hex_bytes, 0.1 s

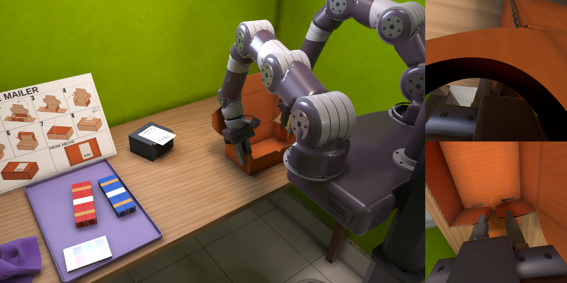R 293 707 1145, -3 100 5, -57 -6 82, 32. L 127 745 991, 28 91 -32, 82 -5 56, 19. Base. Camera 790, 1 56 83, 100 -2 0

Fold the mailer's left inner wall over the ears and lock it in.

800807807800800800A65800800800800800800DD4800800800
